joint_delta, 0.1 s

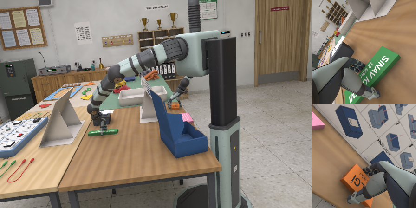R joints 81 56 43 99 1 12 -96, 430 -254 797, -3 -3 -100, 79 61 -4, 75, tips 12 -5 104, 17 81 107, 4 84 105, -10 85 102. L joints 71 44 55 49 9 -34 -109, 543 355 794, -3 4 -100, -62 79 5, 72, tips 13 3 105, 18 -81 105, 3 -82 105, -11 -82 102. Torso joints 835. Base. Camera -706 1216 1355, 65 -71 -27, -76 -65 -10

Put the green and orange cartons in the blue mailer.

R500500500501500501500492t500505500i500502499m500495500r500495500 L500499500499501500500491t500495500i500505500m500505500r500505500 B500500500
